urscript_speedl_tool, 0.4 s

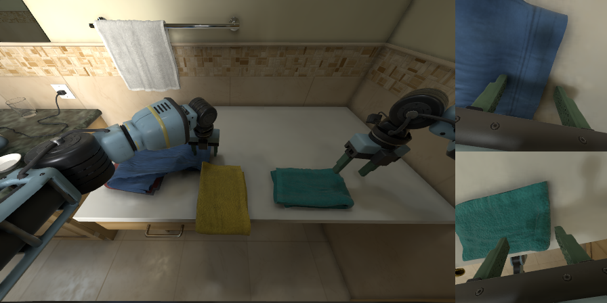R 371 367 279, -8 100 0, 100 8 -6, 71. L -93 455 437, -7 99 13, 100 7 1, 72. Base. Head 0 46. Camera 1259, 0 72 70, 100 0 0

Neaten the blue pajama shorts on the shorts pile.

speedl(in_tool([0.000, 0.000, 0.000, 0.00, 0.00, 0.00]), a=5) # right
rq_move(91) # right
speedl(in_tool([-0.001, 0.001, 0.007, 0.00, 0.00, 0.00]), a=5) # left
rq_move(87) # left
set_base([0.000, 0.000, 0.000])
set_head([0.00, 0.00])
